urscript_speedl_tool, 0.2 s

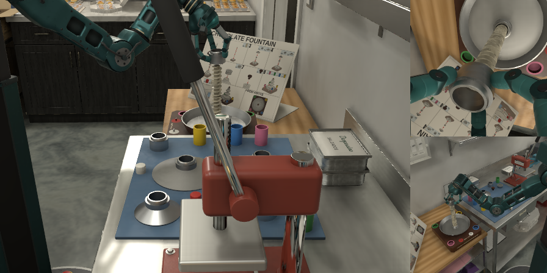R 28 378 1400, 30 94 17, -84 17 51, 46, tips 0 -36 152, 20 12 152, -30 17 152. Base. Camera 1458, 0 43 90, 100 0 0

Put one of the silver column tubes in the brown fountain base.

speedl(in_tool([0.010, 0.005, 0.027, -0.09, 0.19, 0.00]), a=5)
rq_move(201)
set_thumb([0.000, 0.000, 0.000])
set_index([0.000, 0.000, 0.000])
set_middle([0.000, -0.005, 0.003])
set_base([0.000, 0.000, 0.00])
